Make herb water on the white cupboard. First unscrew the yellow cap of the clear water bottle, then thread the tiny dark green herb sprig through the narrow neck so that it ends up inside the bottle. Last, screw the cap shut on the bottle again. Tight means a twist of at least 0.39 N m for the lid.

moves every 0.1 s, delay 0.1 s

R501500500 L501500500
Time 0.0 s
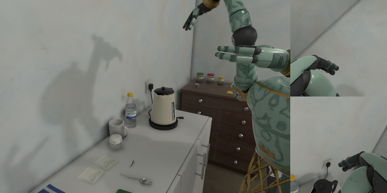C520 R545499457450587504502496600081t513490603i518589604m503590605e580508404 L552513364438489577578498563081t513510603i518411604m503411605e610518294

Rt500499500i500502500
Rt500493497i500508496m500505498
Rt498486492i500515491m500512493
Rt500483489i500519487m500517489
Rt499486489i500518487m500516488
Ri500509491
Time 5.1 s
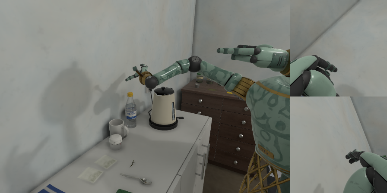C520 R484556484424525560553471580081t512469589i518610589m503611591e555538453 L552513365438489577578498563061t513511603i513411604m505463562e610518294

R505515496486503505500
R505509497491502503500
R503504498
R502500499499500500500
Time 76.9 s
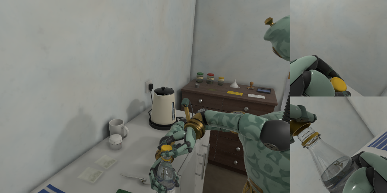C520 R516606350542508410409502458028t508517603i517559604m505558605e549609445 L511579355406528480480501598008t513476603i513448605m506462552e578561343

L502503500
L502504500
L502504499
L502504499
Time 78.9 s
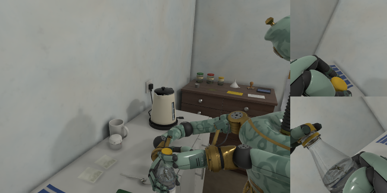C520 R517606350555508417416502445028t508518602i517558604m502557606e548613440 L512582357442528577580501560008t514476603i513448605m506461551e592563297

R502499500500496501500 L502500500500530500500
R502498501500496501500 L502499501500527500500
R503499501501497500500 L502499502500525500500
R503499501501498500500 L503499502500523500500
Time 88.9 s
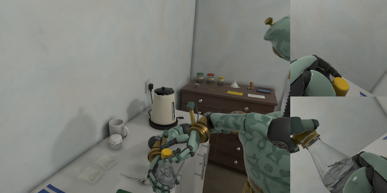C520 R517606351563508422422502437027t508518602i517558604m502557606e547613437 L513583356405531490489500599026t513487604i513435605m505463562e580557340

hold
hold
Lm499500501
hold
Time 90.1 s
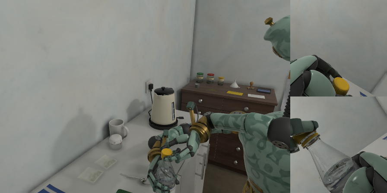C520 R517606351563508422422502437027t508518602i517558604m502557606e547613437 L513582356405531490489500599018t513482604i513440605m505463562e580557340

Lt500497500i500499500
Lt500496500
hold
Lt500492498i501509498m500500499
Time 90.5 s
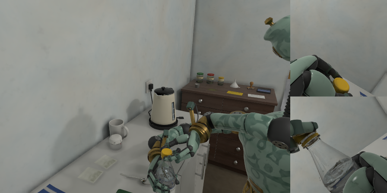C520 R517606351563508422422502437027t508518602i517558604m502557606e547613437 L513582356405531490489500599015t513479604i513440605m506463563e580557340

Lt502476492i503525492m500500497
Lt504463481i506537481
Lt505461478i507537479m500500497
Lt505461478i507537479m500500498
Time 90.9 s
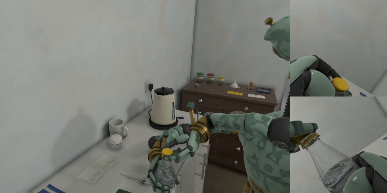C520 R517606351563508422422502437027t507518602i517558604m502557606e547613437 L513583356405531490489500599010t514476604i513444604m506463560e580557340

L502499499m500500498
L500499499500502500500m500500498
L500499499500505500500m500500498
L501499498501511500500
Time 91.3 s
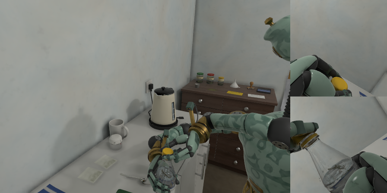C520 R517606351563508422422501437027t507518602i517558604m502557606e547613437 L512583356405531491491501600008t515475604i514447604m505461556e580557340

L502499498501516500500
L502499498500517500500
L502499499500518500500t503463478i506533480m500501499
L502499500500518499500
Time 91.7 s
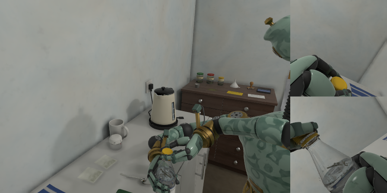C520 R517606351562508422422501437027t508518602i517558604m502557606e547613437 L512583356405530511512500599008t515474603i514448604m505460554e583555330

L502499499500518499500
L502499499500518500500
L503500499500517500500
L503500499500517499500
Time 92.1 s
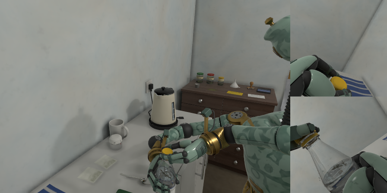C520 R517606351562508422422501437027t508518602i517558604m502557606e547613437 L512583357412530537539500592008t515474603i514448604m505460553e586554318

L502499499500515499500
L502499499500508500500
hold
hold
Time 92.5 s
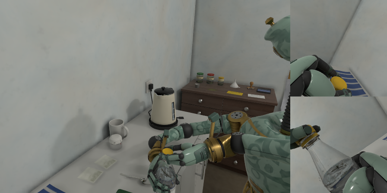C520 R517606351562508422422501437027t508518602i517558604m502557606e547613437 L512583357422530554557501582008t515474603i514448604m505460553e589556309

hold
hold
hold
hold
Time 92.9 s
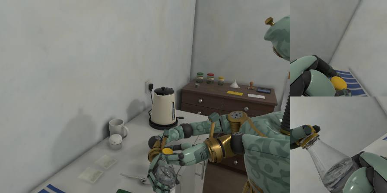C520 R517606351562508422422501437027t508518602i517558604m502557606e547613437 L512583357422530554557501582008t515474603i514448604m505460553e589556309

hold
hold
hold
hold
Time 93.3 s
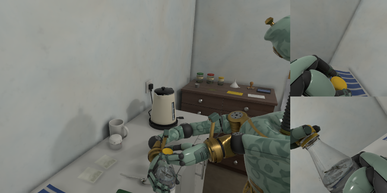C520 R517606351562508422422501437027t508518602i517558604m502557606e547613437 L512583357422530554557501582008t515474603i514448604m505460553e589556309

L502499499500508499500
L502499499500516499500
L503500498500519500500
L503500498500520500500
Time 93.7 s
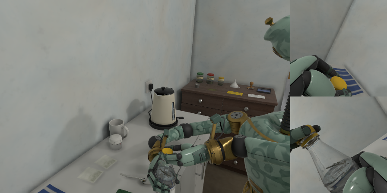C520 R517606351562508422422501438027t508518602i517558604m502557606e547613437 L512583357429531563566500575007t515474603i514448604m505460552e590558305

L502499499500519499500t502464479m500502500
L502499500500519499500
L502500501500520500500
L502500500500520500500
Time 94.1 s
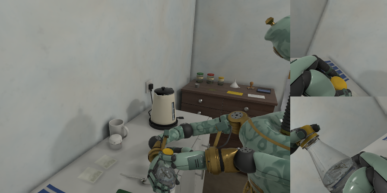C520 R517606350562508422422501438027t508518602i517558604m502557606e547613437 L513583357450531581585500553007t515474603i514448604m505461551e594562296

L502500500500520500500
L502499501500518500500
L502499501499512499500
L503499501
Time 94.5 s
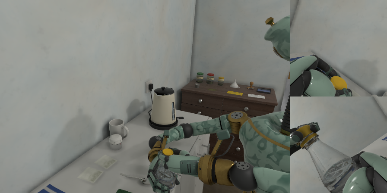C520 R517606350561508422421501438027t508518602i517558604m502557606e547613438 L513583357474530592596501527006t516474603i514449604m505462549e594563295

L503499501500502500500
hold
hold
hold
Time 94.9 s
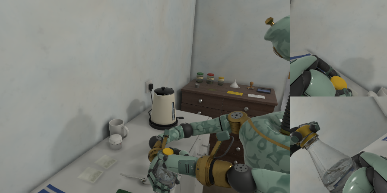C520 R517605351561508421421501439027t508518602i517558604m502557606e547613438 L513583358477531592597501524006t516474603i514449604m505462549e594562296

hold
hold
hold
hold
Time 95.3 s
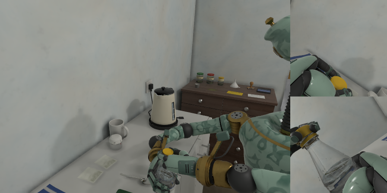C520 R517606351561509421421501439027t508518602i517558604m502557606e547613438 L513583358477531592597501524006t516474603i514449604m505462549e594562296

hold
hold
hold
L503500501500507499500
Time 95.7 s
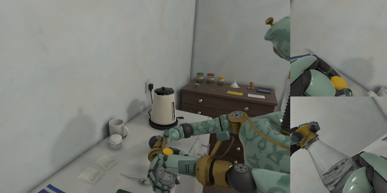C520 R517606351561509421421501439027t508518602i517558604m502557606e547613438 L513583358477531592597501524006t516474603i514449604m505462549e594562296

L502499501500513499500
L502499501499515500500
L502500501499515500500
L503500500500515499500t500464479m500500504
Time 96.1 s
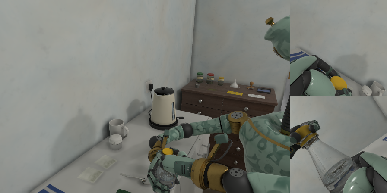C520 R517606351561508421421501439027t509518602i517558604m502557606e547613438 L514583358489531595599501511006t516474603i514449604m506462549e592562298

L503500500500513499500
L503500501500509500500
hold
L504499501
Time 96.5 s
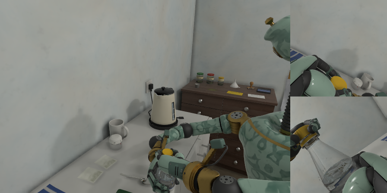C520 R517606351561508421421501439027t509518602i517558604m502557606e547613438 L514583358504531595600500496006t516474603i514449604m506462549e589563300

hold
hold
hold
hold
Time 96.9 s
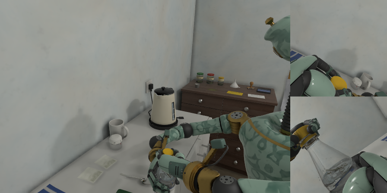C520 R517606351561508421421501439027t509518602i517558604m502557606e547613438 L514583358504531595600501495006t516474603i514449604m506462549e589563300

hold
hold
hold
hold
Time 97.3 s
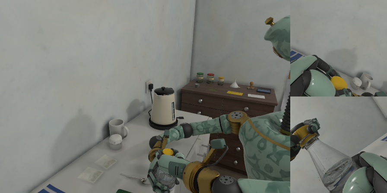C520 R517606351561508421421501439027t509518602i517558604m502557606e547613438 L514583358504531595600501495006t516474603i514449604m506462549e589563300

Lt499464479
hold
hold
hold
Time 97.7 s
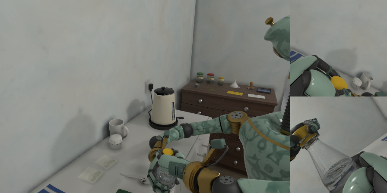C520 R517606351561508421421501439027t509518602i517558604m502557606e547613438 L514583358504531595600501495006t515474603i514449604m506462549e589563300

hold
hold
hold
hold
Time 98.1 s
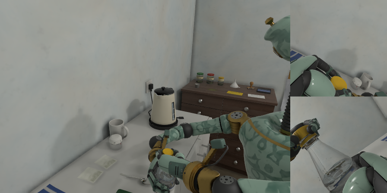C520 R517606351561508421421501439027t509518602i517558604m502557606e547613438 L514583358504531595600500495006t515474603i514449604m506462549e589563300

hold
hold
hold
hold
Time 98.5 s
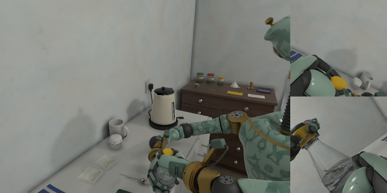C520 R517606351561508421421501439027t509518602i517558604m502557606e547613438 L514583358504531595600500495006t515474603i514449604m506462549e589563300

hold
hold
hold
hold
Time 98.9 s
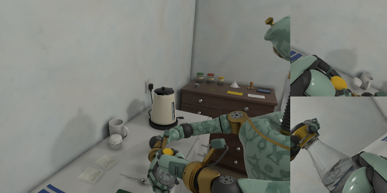C520 R517606351561508421421501439027t509518602i517558604m502557606e547613438 L514583358504531595600500495006t515474603i514449604m506462549e589563300

hold
hold
hold
hold
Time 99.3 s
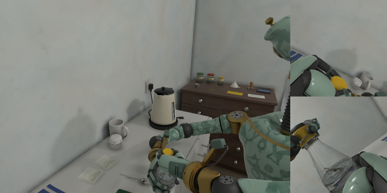C520 R517606351561508421421501439027t509518602i517558604m502557606e547613438 L514583358504531595600500495006t515474603i514449604m506462549e589563300

hold
hold
hold
hold
